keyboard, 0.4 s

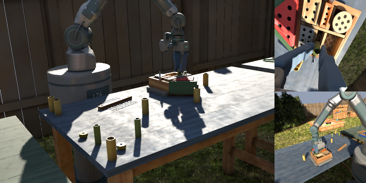R 195 332 1536, -2 100 2, -55 -3 83, 20. Base. Camera 1191, -1 28 96, 100 5 0

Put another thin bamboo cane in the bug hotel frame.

> f9 x20
